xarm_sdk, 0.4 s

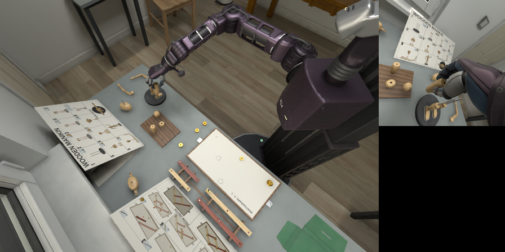R 627 -202 927, 17 4 -99, 96 22 17, 18, tips 13 23 104, 20 52 105, 5 56 105, -8 35 48, -19 35 43. Base. Camera 480 363 1606, 0 -46 -89, -100 3 -2
arm.set_servo_cartesian([627.1, -201.5, 927.4, 170.2, -0.2, 102.7])
arm.set_gripper_position(193)
arm.move_thumb(12.8, 23.4, 104.3)
arm.move_index(20.2, 52.3, 104.9)
arm.move_middle(5.3, 56.3, 105.3)
arm.move_ring(-8.1, 35.4, 48.2)
arm.move_little(-18.5, 34.7, 43.4)
base.move(0.0, 0.0, 0.0)

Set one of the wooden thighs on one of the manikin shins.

arm.set_servo_cartesian([649.5, -254.3, 963.8, 170.1, 0.3, 92.7])
arm.set_gripper_position(36)
arm.move_thumb(13.4, 30.5, 102.3)
arm.move_index(19.7, 49.5, 104.1)
arm.move_middle(5.2, 52.7, 103.9)
arm.move_ring(-8.3, 34.7, 48.9)
arm.move_little(-18.4, 34.7, 43.3)
